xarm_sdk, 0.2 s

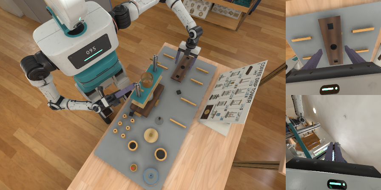R 365 60 336, 36 74 56, 25 -66 71, 7. L 341 504 73, 6 -16 -99, 94 35 0, 98. Base. Camera 668 -91 970, -34 22 -91, 64 77 -5
right.set_servo_cartesian([365.0, 60.1, 335.5, 51.5, -25.3, 172.6])
right.set_gripper_position(44)
left.set_servo_cartesian([341.2, 504.4, 73.1, -180.0, 9.8, 110.4])
left.set_gripper_position(652)
base.move(0.0, 0.0, 0.0)

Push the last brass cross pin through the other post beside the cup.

right.set_servo_cartesian([369.8, 62.5, 335.5, 51.6, -25.3, 172.6])
right.set_gripper_position(0)
left.set_servo_cartesian([341.3, 504.5, 72.8, -180.1, 9.8, 110.3])
